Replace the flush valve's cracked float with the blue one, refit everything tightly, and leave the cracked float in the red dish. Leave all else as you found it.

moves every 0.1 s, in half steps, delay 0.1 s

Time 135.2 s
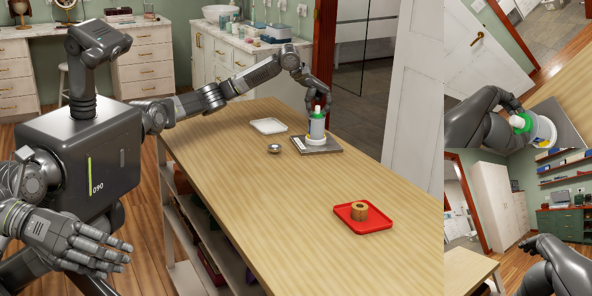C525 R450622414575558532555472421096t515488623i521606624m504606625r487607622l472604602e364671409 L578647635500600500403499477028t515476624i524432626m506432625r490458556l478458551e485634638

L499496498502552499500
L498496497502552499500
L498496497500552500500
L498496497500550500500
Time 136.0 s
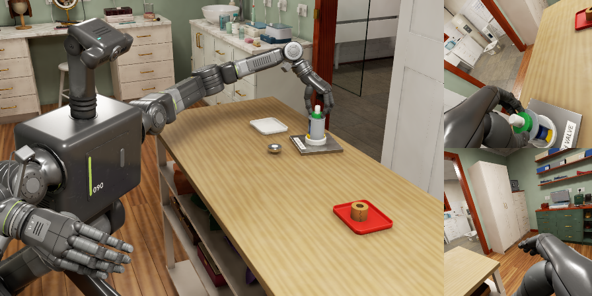C525 R450622414575558532555472421096t515488623i521606624m504606625r487607622l472604602e363671409 L578647635500600500414500551028t515474624i524431626m506431625r490458556l478458551e484618639

L499496498498550501500
L498496497500542500500
L497496495500526500500
L495496496500512500500t496480494
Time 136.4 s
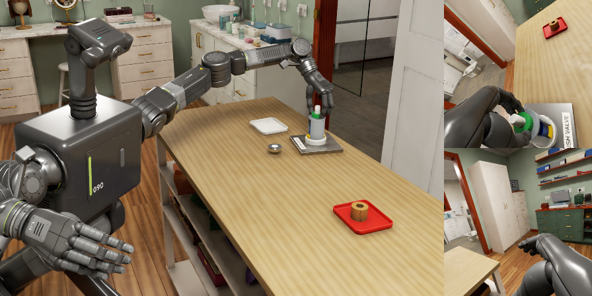C525 R450622414575558532555472421096t515488623i521606624m504606625r487607622l472604602e363671410 L578647635500600500434500575028t518475624i524430626m506432625r490457556l478458551e492606632

hold
L496496498500498500500
hold
Lt495480494
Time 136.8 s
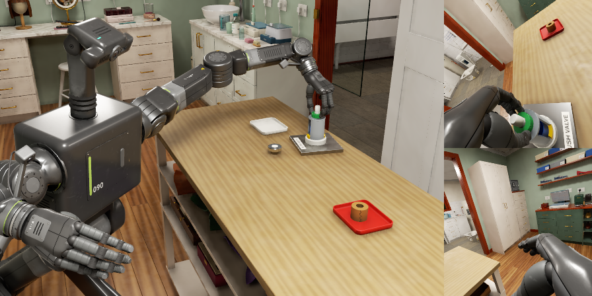C525 R450622414575558532555472421096t515488623i521606624m504606625r487607622l472604602e363671410 L578647635500600500434500575028t518475624i524431626m506432625r490457556l478458551e493606630

L496496498500502500500
hold
Lt496486496i499511497m500506498
L498494497t499496499i500503499m500502499
Lt500501500i500499500m500499500
Lt500501500i500498500m500498500
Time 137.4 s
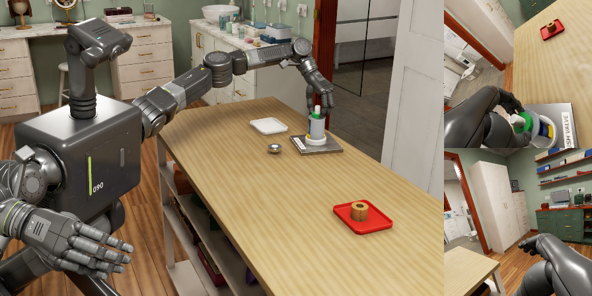C525 R450622414575558532555472421096t515488623i521606624m504606625r487607622l472604602e363671410 L578647635500600500434500576030t518476624i524430626m505432625r490457556l478458551e493606630

L497494499500496500500t500501500i500498500m500498500
L496496500501478502500t500502500i500498500m500497500
L496498500501458502500t499506500i500494500m500494500r500501502l500501501e455544545
L496500498500448500500t498510500i500490500m501488500r500503503l500502504
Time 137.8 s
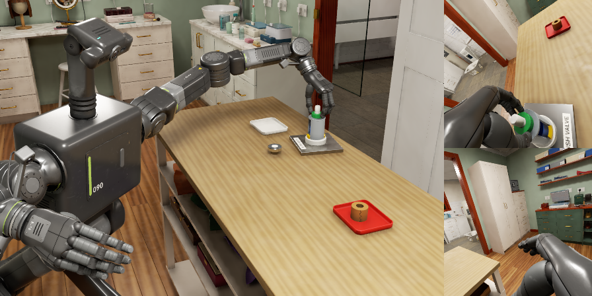C525 R450622414575558532555472421096t515488623i521606624m504606625r487607622l472604602e363671410 L578646635499600500427499568035t518478625i524427626m505429625r490457556l478458551e491606632

L499498498499446498500t498509500m501490501r500502506l501503504
L502498496502440499500i500496499m501495500r500500505l501501505
L503496498503430501500t498502500m500499500r500500503
L502494499502424499500r500500502l501500503
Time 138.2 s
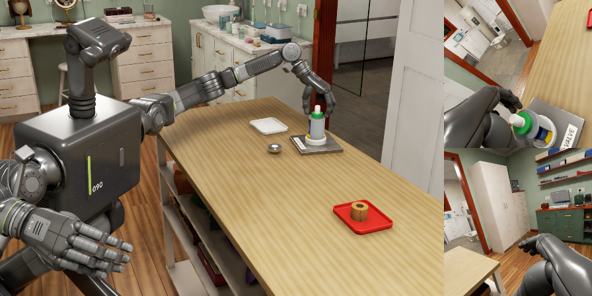C525 R450622414575558532555472421096t515488623i521606624m504606625r487607622l472604602e363671410 L578647635500600500406500533054t516488625i524419625m506419625r490459562l478461556e484623639

L498482501500446500500r500500502l500500502
L498468501r500500502l500500502
L498446501r500500502l500500502
L496434498502498499500t500501500i500498500m500498500
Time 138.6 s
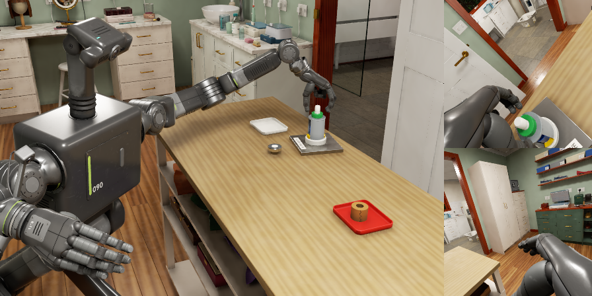C525 R450622414575558532555472421096t515488623i521606624m504606625r487607622l472604602e363671410 L578642635500600499400500503054t515488625i524419625m506419625r490459564l478461559e484629639

L475438487502492499500t500505500i500494500m500494500r500501501
L446458475501482502500
L420480468501474502500
L404496464500466500500t500502500m500499500e503596486
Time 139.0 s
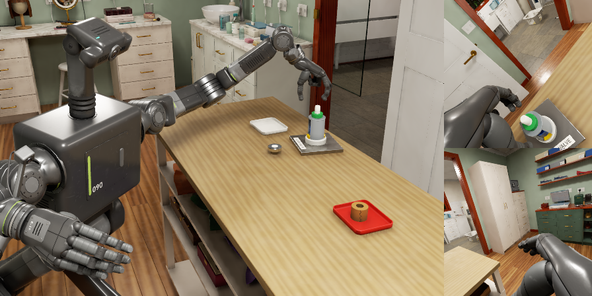C525 R450622414575558532555472421096t515488623i521606624m504606625r487607622l472604602e363671410 L571632632500600500400500494063t515492625i524414625m506414625r490460566l478461560e484627639

L402518465500462500500e491592486
L410538467499462503500e479576492
L425562472499462503500e461564501
L441582478499462503500e445554511
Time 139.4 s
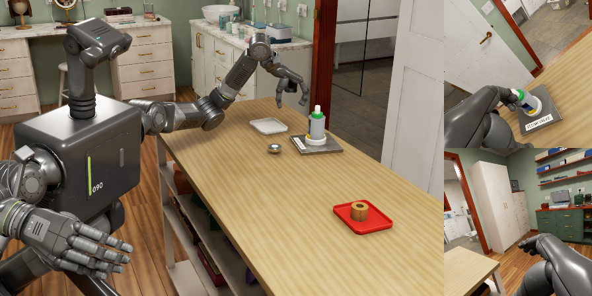C525 R450622414575558532555472421096t515488623i521606624m504606625r487607622l472604602e363671410 L552637625501600500405501468065t515493625i524413625m506413625r490460566l478461560e483647637

L452594483499464503500e434544516
L460592485499468503500e434528518
L471574488501474502500e445510518
L480552491501482502500e462500515
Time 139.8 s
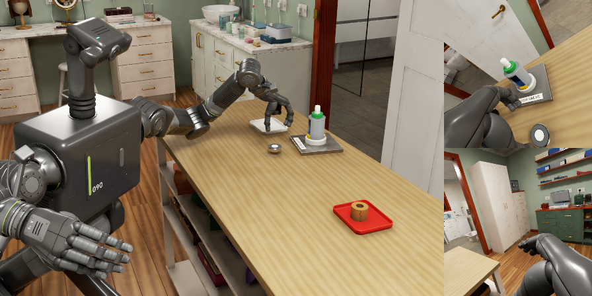C525 R450622414575558532555472421096t515488623i521606624m504606625r487607622l472604602e363671410 L542656622500600500416500446065t515493625i524413625m506413625r490460566l478461560e470656639

L490526495500490500500e479496508
hold
hold
hold
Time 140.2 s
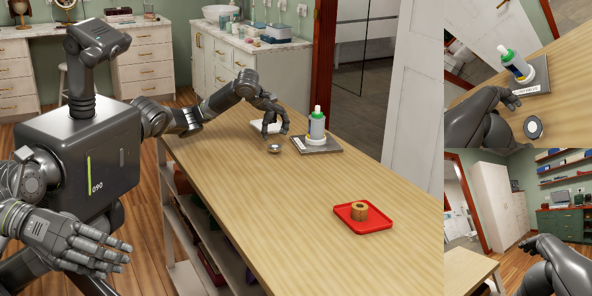C525 R450622414575558532555472421096t515488623i521606624m504606625r487607622l472604602e363671410 L540661621501600500420501440065t515493625i524413625m506413625r490460566l478461560e465656642

hold
hold
L502500496
hold
L502500499
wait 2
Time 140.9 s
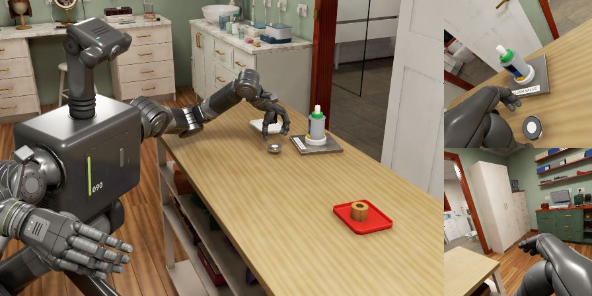C525 R450622414575558532555472421096t515488623i521606624m504606625r487607622l472604602e363671410 L540661621500600500420500441065t515493625i524413625m506413625r490460566l478461560e465656642

L501510497t500499500i500502500m500502500
L501524497t500497500i500503500
L502534499499498503500t501491500i499506501m500505500r500499499l501500498
L502538499t500499500i500502500m500501500r500500501l501500500
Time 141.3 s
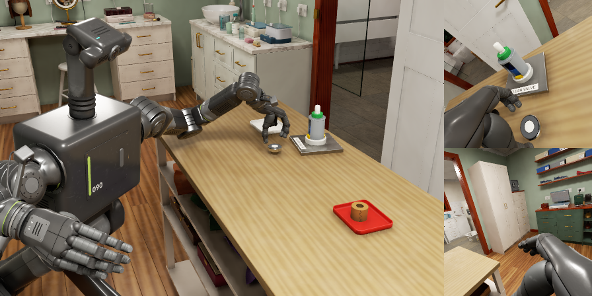C525 R450622414575558532555472421096t515488623i521606624m504606625r487607622l472604602e363671410 L540664621500600500420500440061t515492625i524415625m506415625r490460566l478461560e464657641

L502534499i500499500r500500501
L501528497t500499500i500502500m500503500l500500501
L501516497t500496500i500505500m500505500
Lt500496500
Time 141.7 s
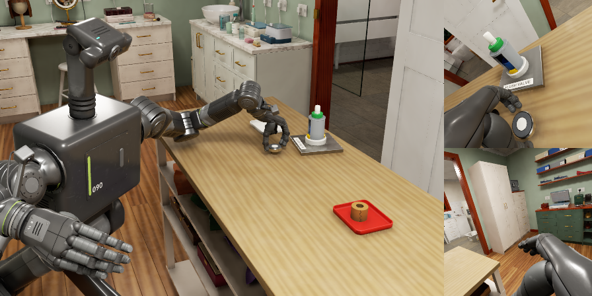C525 R450622414575558532555472421096t515488623i521606624m504606625r487607622l472604602e363671410 L540671621499600500420499440056t515489625i524418625m506417625r490460566l479461560e461660641

L500500500t500496500i500505500m500505500
Lt500496500i500505500m500505500
Li500505500m500505500
Lt500496500i500505500m500505500
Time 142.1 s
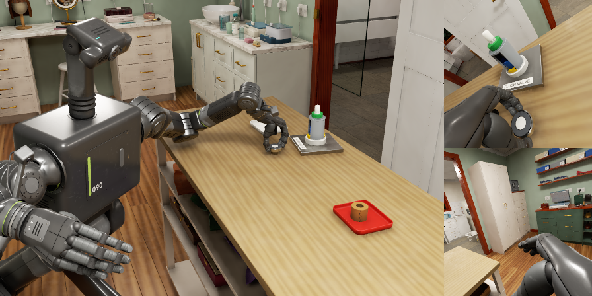C525 R450622414575558532555472421096t515488623i521606624m504606625r487607622l472604602e363671410 L540672621499600500420499440045t515484625i524424625m506424625r490460566l479461560e461661641

Lt500501500i500499500m500505500
Li500499500m500502500
Lt500491499i500504499m500502499r500500499l500500499
Lt501482497i499509499m500505498r500500497l500500497
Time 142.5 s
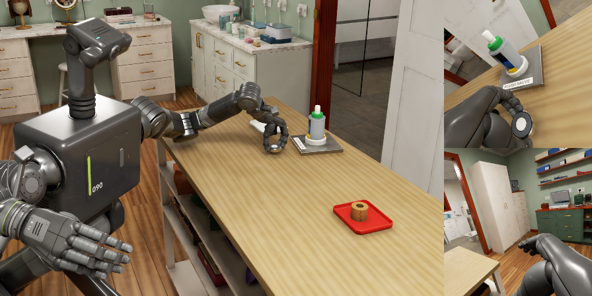C525 R450622414575558532555472421096t515488623i521606624m504606625r487607622l472604602e363671410 L540672621499600500420499440045t515486625i524424625m506427626r490460566l479461560e461661641

Lt501477495i499511498m500508497l501500497
Lm500509497r500500497
L501496497t501479496i499512498m500511497r500500497l501499497
L501482497
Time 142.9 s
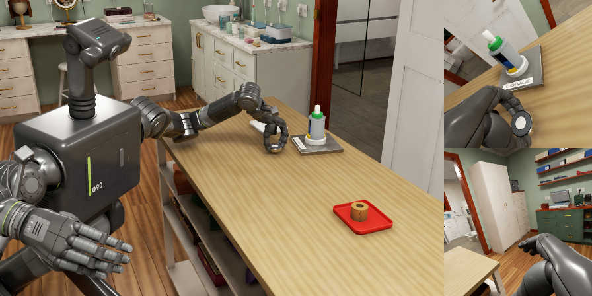C525 R450622414575558532555472421096t515488623i521606624m504606625r487607622l472604602e363671410 L540672621499600500420499440041t515482624i524426625m506427625r490460563l479461557e461661641

L502464499r500500497
L508440502t502479496r500500497l500500498
L517422504
L523406507r500499497l500500498
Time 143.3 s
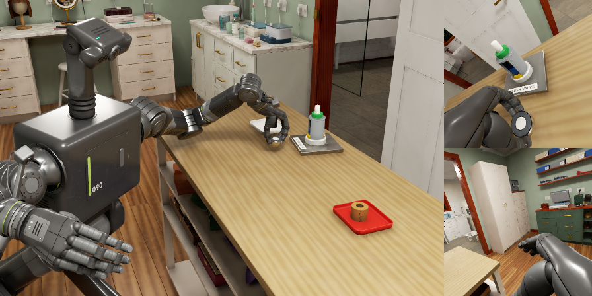C525 R450622414575558532555472421096t515488623i521606624m504606625r487607622l472604602e363671410 L541663621499600500420499440041t515483624i524427625m506427625r490460559l479460554e464658641

L527396509e550424508
L530390510
L535390511502500499500r500499499l500499499
L547400515
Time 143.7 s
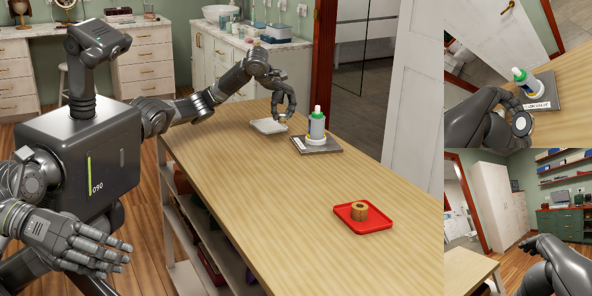C525 R450622414575558532555472421096t515488623i521606624m504606625r487607622l472604602e364671409 L547641624499600500420499440041t515483624i524427625m506427625r490459557l479460552e475643642

L563416521
L583442530r499499499l500499499
L595470534
L598496535
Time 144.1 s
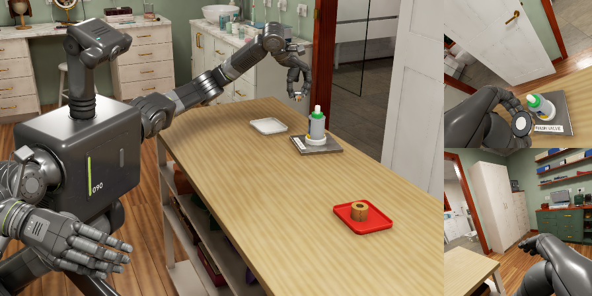C525 R450622414575558532555472421096t515488623i521606624m504606625r487607622l472604602e364671409 L562626629499600500420499440041t515483624i524427626m506427625r490458556l478458551e483625640

L589512531
L559526522
L528534511
L507526503501500497500
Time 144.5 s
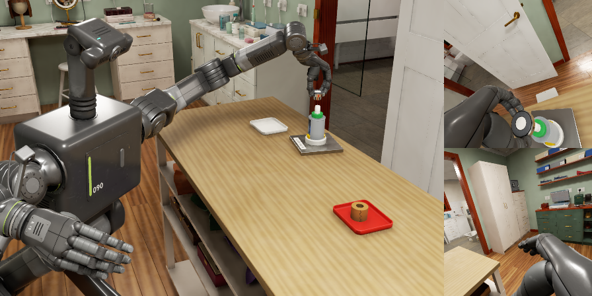C525 R450622414575558532555472421096t515488623i521606624m504606625r487607622l472604602e364671409 L577629634499600500420499440041t515483624i524427626m506427625r490458556l478458551e488612636

hold
hold
hold
hold
hold
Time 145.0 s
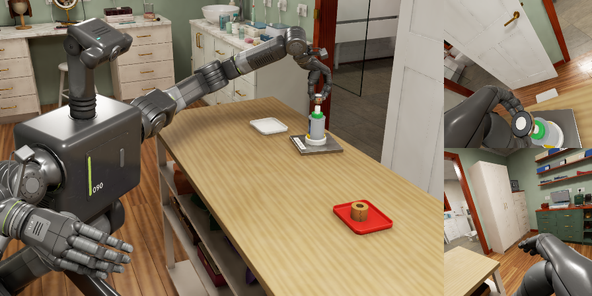C525 R450622414575558532555472421096t515488623i521606624m504606625r487607622l472604602e364671409 L578631635500600500420500440041t515483624i524427626m506427625r490458556l478458551e487614637

L499500498t504468491i498517496m499515495r500499500
L498504501t505458485i497522494m499520493
L498508501t505457484m499520492
L500508500i497523493m500521492
L499508498t504457484i497524493
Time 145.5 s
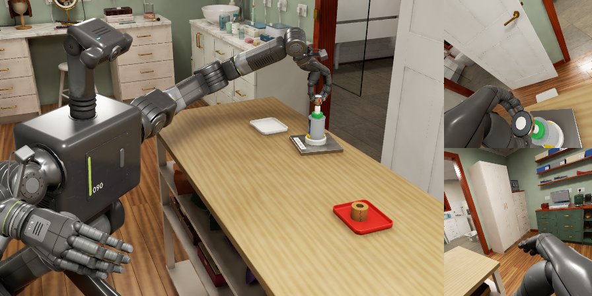C525 R450622414575558532555472421096t515488623i521606624m504606625r487607622l472604602e364671409 L578633635500600500420500440039t516482624i524427625m505428625r490457556l478458551e487615637

L499508498
L499508498
L499508498
L499508498
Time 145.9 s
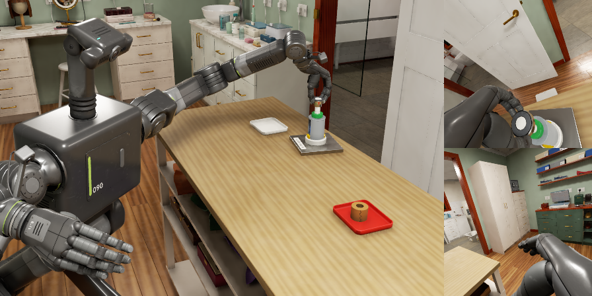C525 R450622414575558532555472421096t515488623i521606624m504606625r487607622l472604602e364671409 L578635635500600500420500440039t516482625i524427625m506428625r490457556l478458551e487616637

L499508498
L499508498
L499508498
L499508498
